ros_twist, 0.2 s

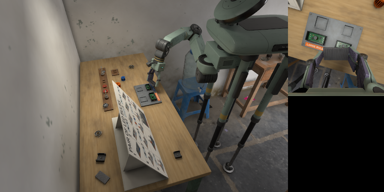R 552 -56 952, 25 14 -96, 44 -90 -2, 71. Base. Camera 679 900 1657, -5 -76 -65, -100 9 -3

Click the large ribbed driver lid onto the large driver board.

twist: {linear: {x: 0.037, y: 0.212, z: 0.045}, angular: {x: -0.25, y: 0.65, z: -0.65}}
gripper: {position: 0.062}
cmd_vel: {linear: {x: 0.000, y: 0.000}, angular: {z: 0.00}}
